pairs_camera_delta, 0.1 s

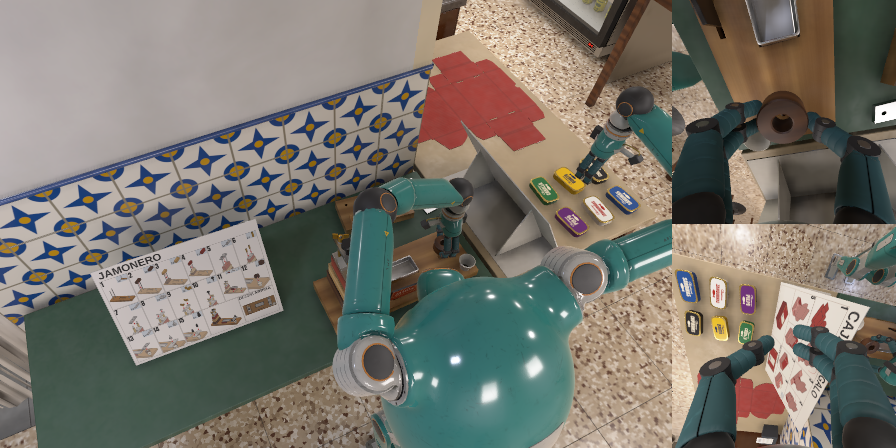R 650 -129 1293, 0 57 82, -77 52 -37, 20, tips 0 -19 145, 12 18 147, -12 18 146. L 308 56 1452, 0 58 81, -16 -80 57, 45, tips 0 31 145, 12 -31 146, -12 -31 146. Base. Camera 1336, -1 -57 -82

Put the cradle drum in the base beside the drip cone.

R: grip=+1 thumb thumb_x=+0 thumb_y=+0 thumb_z=+0 index index_x=+0 index_y=+0 index_z=+0 middle middle_x=+0 middle_y=+0 middle_z=+0 | L: position x=+1 y=+5 z=+7 rotation rx=+0.1 ry=+0.0 rz=+0.0 grip=-15 thumb thumb_x=+0 thumb_y=-25 thumb_z=-9 index index_x=+0 index_y=+21 index_z=-6 middle middle_x=+0 middle_y=+22 middle_z=-6
